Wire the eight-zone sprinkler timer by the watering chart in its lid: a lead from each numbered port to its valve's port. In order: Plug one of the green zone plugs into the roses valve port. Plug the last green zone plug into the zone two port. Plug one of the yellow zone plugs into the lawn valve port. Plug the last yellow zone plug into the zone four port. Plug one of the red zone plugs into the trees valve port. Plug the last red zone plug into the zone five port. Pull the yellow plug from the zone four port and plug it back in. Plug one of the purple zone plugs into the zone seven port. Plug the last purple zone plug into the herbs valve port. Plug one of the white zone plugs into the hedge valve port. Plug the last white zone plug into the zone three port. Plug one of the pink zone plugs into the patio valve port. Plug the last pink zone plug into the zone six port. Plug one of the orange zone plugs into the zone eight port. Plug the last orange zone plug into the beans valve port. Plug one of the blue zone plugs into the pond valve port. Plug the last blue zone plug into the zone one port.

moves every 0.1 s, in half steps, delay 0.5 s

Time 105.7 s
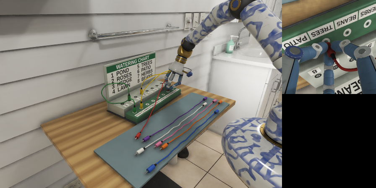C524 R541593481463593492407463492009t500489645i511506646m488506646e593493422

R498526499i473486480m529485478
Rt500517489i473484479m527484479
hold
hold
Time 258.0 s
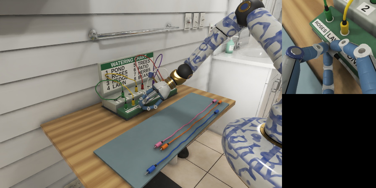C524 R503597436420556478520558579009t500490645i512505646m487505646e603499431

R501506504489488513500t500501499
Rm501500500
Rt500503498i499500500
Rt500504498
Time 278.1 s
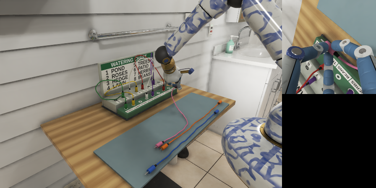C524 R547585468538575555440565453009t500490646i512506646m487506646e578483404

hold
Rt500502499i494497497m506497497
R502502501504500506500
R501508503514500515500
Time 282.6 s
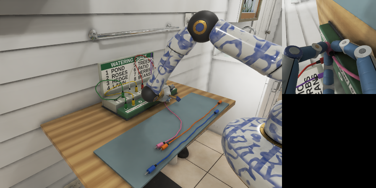C524 R539597473546534582432573507009t500488645i512506646m488506646e552508400

R518476504466502539500
R516480508463504540500
R517482512463504540500e590460516
R516486516464504538500e585472523
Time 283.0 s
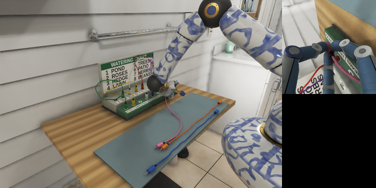C524 R543590471540547578423564500009t500488645i512506646m488506646e561495399

R516490520464504538500
R517494525464506538500
R518496527464506538500
R516498529462506538500
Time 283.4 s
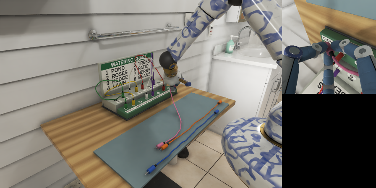C524 R546586471524574563409539489009t500488645i512505646m488506646e579481400

R516500529460504537500
R514504532460504537500
R511506536460506537500
R499508540464504532500
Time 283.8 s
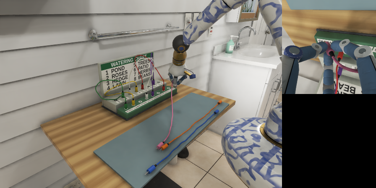C524 R549584474503591542401509486009t500488645i512505646m488506646e595477406

R483514543476502521500
R478516535488500511500
R484510516
hold
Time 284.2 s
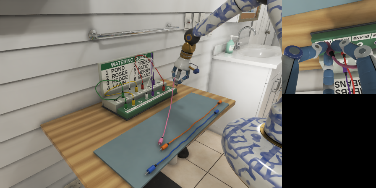C524 R552584479480596517402481491009t500488645i512505646m488506646e613483418

hold
hold
hold
hold
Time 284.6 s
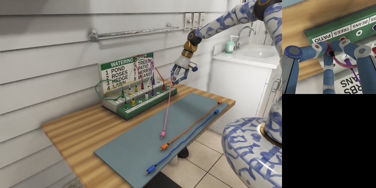C524 R549587487465594500406465498009t500488645i512505646m488506646e619496429

R494508511487502495500
R487516519473500493500
R481516523477500494500
R484508522491500497500
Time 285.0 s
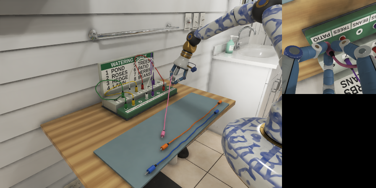C524 R549587487464593499407464498009t500488645i512505646m488506646e619497430

R485502520
R483504519
R489508513
R496510505
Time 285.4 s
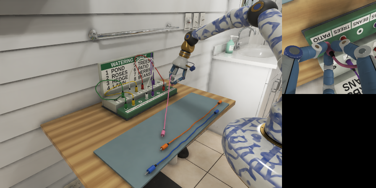C524 R547589490467594488406467502009t500488645i512505646m488506646e613506436

R502510501
R500510500
hold
R500504500
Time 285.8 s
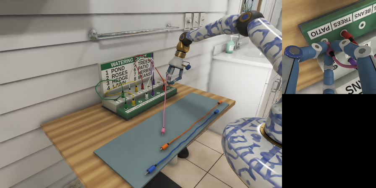C524 R544590493468594487405468503009t500488645i512505646m488506646e609510437

hold
hold
R500510500t500514492i480490487m521489486
R500518500t500520488i473486480m528485479
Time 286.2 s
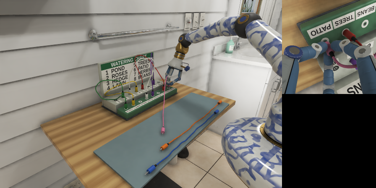C524 R544592494468594487405468503009t500488645i512505646m488506646e609511438

R500522500t500520488
R498522499m528484478
R498528499i473485480
R498530499
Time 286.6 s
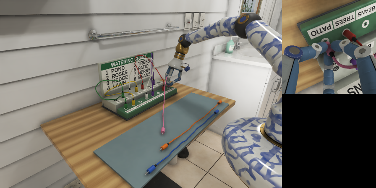C524 R544592494468594487405468503009t500489645i512505646m488506646e609511438

R498524499m527484479
hold
hold
R498508499
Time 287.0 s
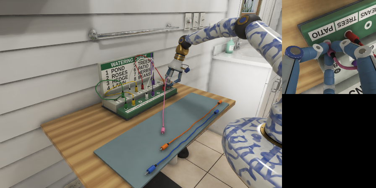C524 R544594494468594487405468503007t500491644i511506645m489507646e609512438

R498498499t500513493i478488486m521487486
R498496499t500505498i492496496m508495496
R498496499t500500499i500501500m500501500
Rt500500499i501501500m500501500
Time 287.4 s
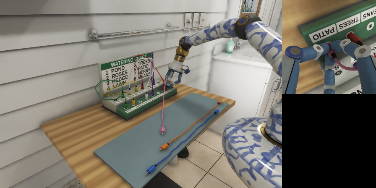C524 R544596494468594488405468503007t500492643i512506645m490507645e609513439

Rt500499499i501501499m499501499
Rt500499499i501501499m499501499
Rt500494500i504504500m495503500
Rt500490501i505505500m493504500
